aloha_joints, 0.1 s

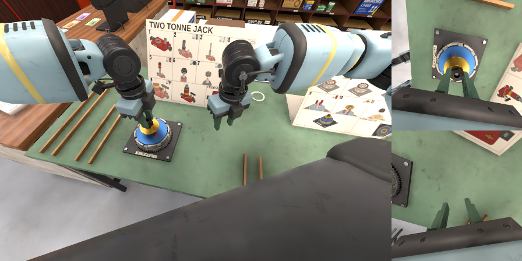R joints 125 47 -98 119 -89 84 -113, 442 -192 100, -1 1 -100, 10 -100 -1, 38. L joints 133 17 -107 91 101 -77 129, 523 45 110, 0 0 -100, 85 -53 0, 26. Torso joints 344. Base. Camera 203 -21 481, 53 -16 -83, -30 -95 0
[2.320, 0.291, -1.859, 1.584, 1.762, -1.340, 2.259, 0.24, 2.186, 0.820, -1.705, 2.085, -1.559, 1.472, -1.978, 0.35, 0.344, 0.000, 0.000, 0.000]

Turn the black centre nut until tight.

[2.294, 0.301, -1.825, 1.589, 1.734, -1.365, 1.892, 0.14, 2.187, 0.820, -1.704, 2.085, -1.558, 1.473, -1.978, 0.35, 0.343, 0.000, 0.000, 0.000]
